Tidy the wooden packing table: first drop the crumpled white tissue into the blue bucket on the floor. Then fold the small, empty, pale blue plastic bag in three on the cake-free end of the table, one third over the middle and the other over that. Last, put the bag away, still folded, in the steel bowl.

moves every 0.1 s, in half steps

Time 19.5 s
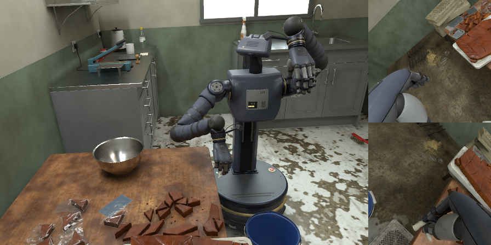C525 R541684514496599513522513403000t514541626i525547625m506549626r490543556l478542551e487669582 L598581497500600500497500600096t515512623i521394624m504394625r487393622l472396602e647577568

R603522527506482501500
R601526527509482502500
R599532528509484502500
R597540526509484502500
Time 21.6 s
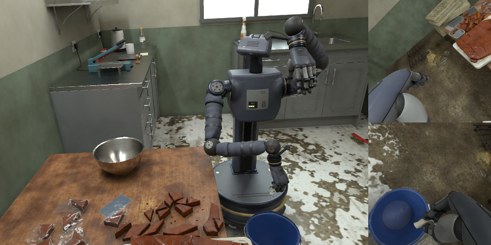C525 R604722531482594528551534421000t515542624i525555626m507557625r490542560l478541553e529685571 L599581497500600500497500600096t515512623i521394624m504394625r487393622l472396602e648576568

Rt501472500i499525500m499528500r500499504l501498507
Rt500476500i499519499r500500502
Rt500490499m500507499r500500502
Ri499503500m500501500r500500502
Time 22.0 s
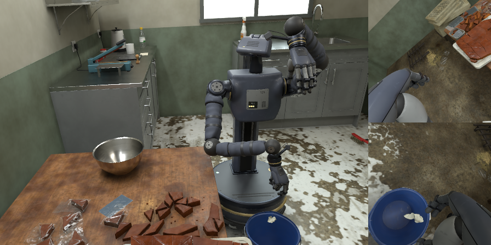C525 R604722531482594528551534421050t515515624i524579625m506580625r490541563l479539559e529685571 L599581497500600500497500600096t515512623i521394624m504394625r487393622l472396602e648576568

Rr500500502
hold
Rr500499501
Rr500499501
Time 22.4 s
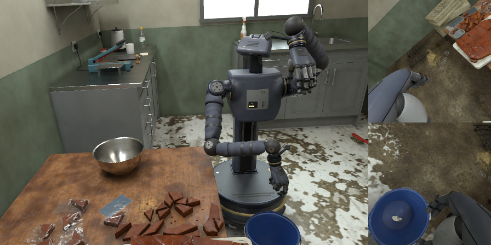C525 R604722531482594528551534421050t515514624i523579625m506579625r490541565l479539559e529685571 L599581497500600500497500600096t515512623i521394624m504394625r487393622l472396602e648576568

hold
hold
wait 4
Rt502501501i500502500
Rt524514500i501512500m500509502r500500502l500500501
